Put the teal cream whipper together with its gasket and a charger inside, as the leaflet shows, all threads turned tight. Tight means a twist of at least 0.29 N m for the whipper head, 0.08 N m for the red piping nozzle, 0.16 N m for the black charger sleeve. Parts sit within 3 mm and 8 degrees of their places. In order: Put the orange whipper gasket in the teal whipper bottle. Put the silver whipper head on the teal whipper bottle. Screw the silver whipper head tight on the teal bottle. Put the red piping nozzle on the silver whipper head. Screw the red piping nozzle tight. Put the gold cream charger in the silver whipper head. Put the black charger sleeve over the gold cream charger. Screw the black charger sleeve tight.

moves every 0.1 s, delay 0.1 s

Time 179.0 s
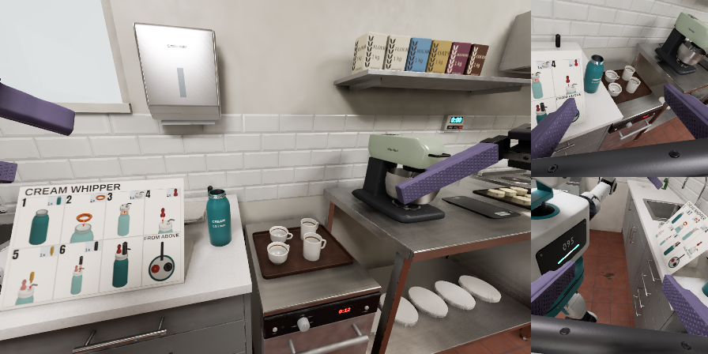C517 R542521289410543491489498599128e626548251 L437507305543544579587457477128e362536246 E511517

hold
R500498500 L500497500
R500491500e500491500 L500491500e500491500
R500482500e500482500 L500483500e500483501
R500476500e500477501 L500477500e500477499
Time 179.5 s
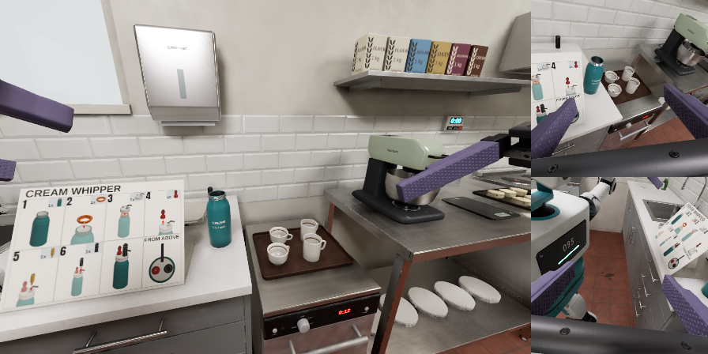C517 R542520289410543491489498599128e626549251 L437506305543544579587457477128e362536245 E511517

R500475500e499477502 L500474500e500474494
R500476500e499478502 L500476500e500475495
R500478500e500478500 L500479500e500478500
R500480500e501479498 L500480500e500480504
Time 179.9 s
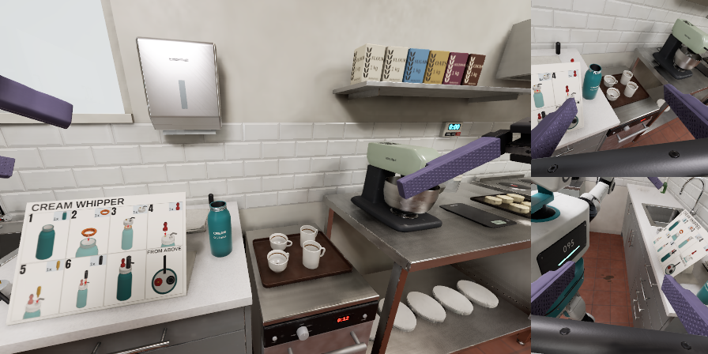C517 R542519289410543491489498599128e625549252 L437505305543544579587457477128e362535243 E511517

R500484500e502481497 L500483500e500484509
R500491500e501488497 L500490500e500491508
hold
L500500500
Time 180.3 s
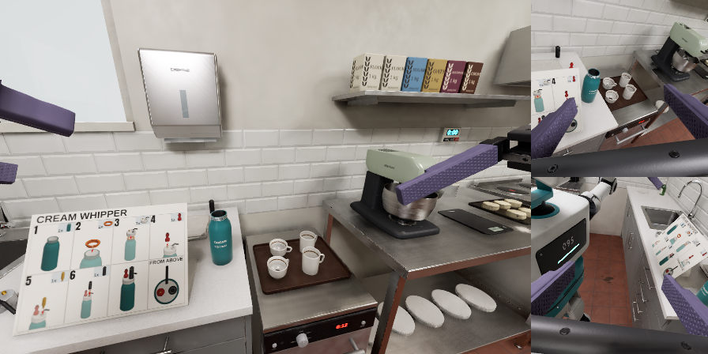C517 R542522289410543491489498599128e626549251 L437507305543544579587457477128e362537246 E511517

R500499500
hold
hold
B500500503
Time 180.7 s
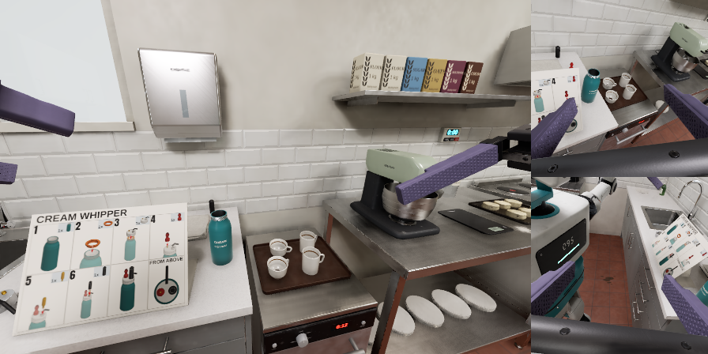C517 R542521289410543491489498599128e626549251 L437507305543544579587457477128e362536246 E511517

B500500510
B500500521
B500500531
R499500500 L499500500 B500500541
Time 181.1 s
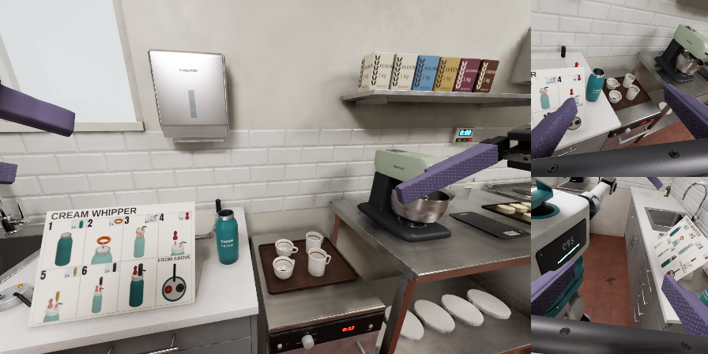C517 R542521289410543491489498599128e626549250 L437507305543544579587457477128e362536247 E511517

B500500549
B500500557
L499500499 B500500564
B500500570
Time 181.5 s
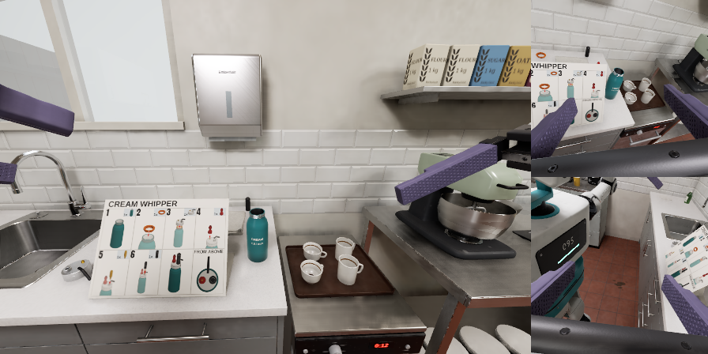C517 R541521289410543491489498599128e627549248 L437507305543544579587457477128e363536249 E511517

R499500500 B500500574
B500500577
B500500578
B500500579
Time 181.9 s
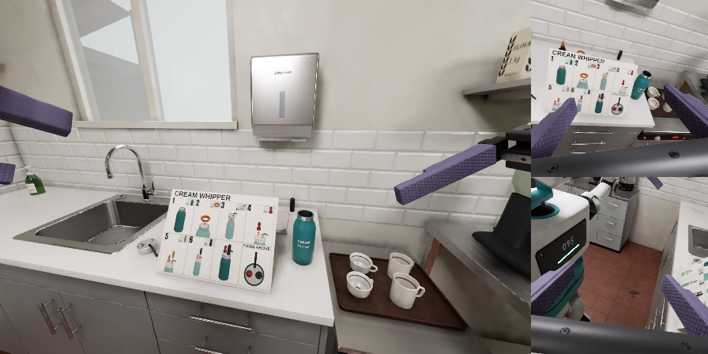C517 R541521289410543491489498599128e627549247 L437507305543544579587457477128e363537250 E511517

B500500578
B500500575
B500500571
B500500566
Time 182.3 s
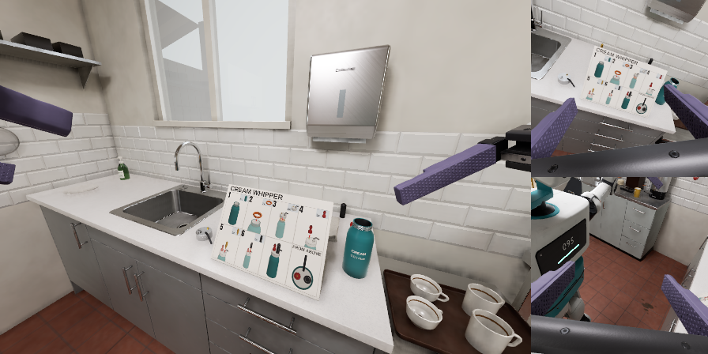C517 R541521289410543491489498599128e627549248 L437507305543544579587457477128e363537250 E511517

B500500560
B500500552
B500500544
R501500500 B500500535
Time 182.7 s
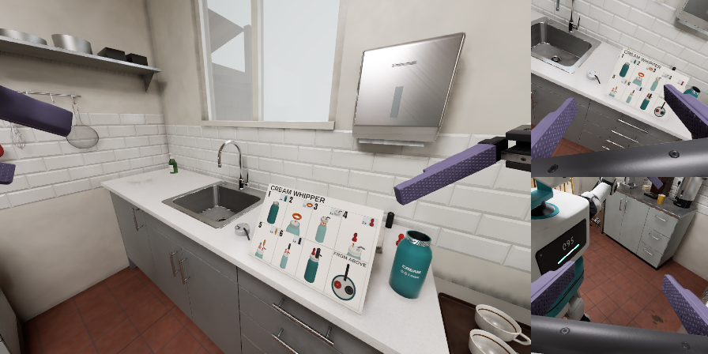C517 R541521289410543491489498599128e626549249 L437507305543544579587457477128e363537248 E511517

L501500501 B500500525
B500500514
R501500500 B501500505
L501500500 B508500500
